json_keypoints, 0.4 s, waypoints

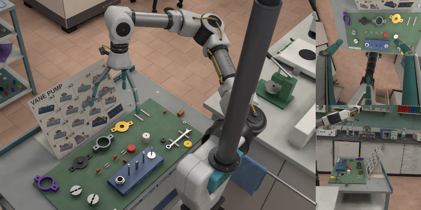R 443 -28 415, -11 17 -98, -46 -88 -11, 175, tips 0 -96 200, 83 48 200, -83 48 200. Camera -281 596 1375, 45 -53 -72, -73 -68 5
{"arm": {"points": [455.5, -49.0, 533.0, 487.5, 57.6, 425.7, 398.1, -114.4, 405.2], "thumb": [0.0, -96.2, 199.6], "index": [83.3, 48.0, 199.6], "middle": [-83.3, 48.0, 199.6]}}

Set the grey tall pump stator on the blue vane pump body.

{"arm": {"points": [468.5, -52.3, 542.1, 516.5, 32.9, 422.4, 419.6, -136.2, 421.9], "index": [83.2, 48.0, 199.6], "middle": [-83.2, 48.0, 199.6]}}
